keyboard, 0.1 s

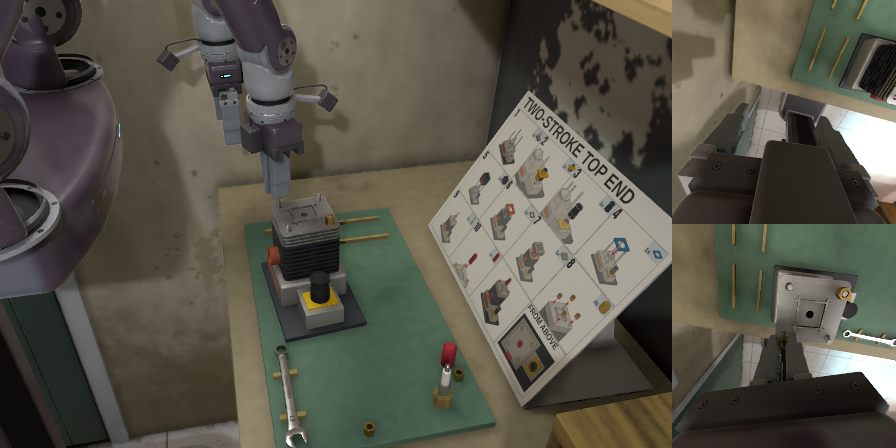R -92 485 779, 0 100 0, 56 0 -83, 12. L -190 457 945, 0 100 0, 30 0 -95, 94. Base. Camera 677, 0 58 81, 100 0 0

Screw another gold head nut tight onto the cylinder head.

R> f4 s1 x5
